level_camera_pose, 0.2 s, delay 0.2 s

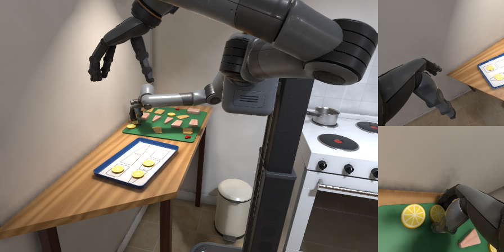R -277 578 1380, 1 100 0, -61 1 79, 55, tips 17 11 124, 27 83 124, 6 82 124, -13 40 66. L -145 138 603, 1 100 0, 99 -1 -15, 96, tips 17 13 122, 29 -106 123, 6 -107 125, -18 -107 121. Base. Camera 603, 2 40 92, 100 -5 0
R431645595501600500439501579055t500500500i500500500m500500500r500500500 L464535401501600500599499485096t500500500i500500500m500500500r500500500 B500500500

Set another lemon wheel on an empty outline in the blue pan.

R431646595501600499439501579041t500507500i500493501m500492501 L464535401501600499599499485096
